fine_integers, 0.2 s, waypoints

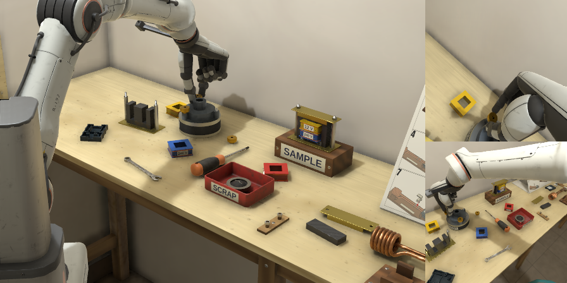R 714 -376 87, 1 0 -100, 79 -61 1, 9, tips 21 44 177, 22 88 179, 9 61 105, -14 57 93, -30 55 84. Base. Camera -1066 -263 799, 90 -8 -43, -8 -100 1
71394,-37564,8726,28150,13853,204,940,2072,4427,17711,2160,8850,17858,923,6143,10516,-1394,5743,9341,-2992,5537,8436,0,0,0

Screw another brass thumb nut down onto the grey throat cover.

71370,-37551,8602,29049,11856,188,0,2172,5027,17511,2260,8350,17658,919,6137,10482,-1405,5754,9289,-3005,5556,8397,5,-5,-3
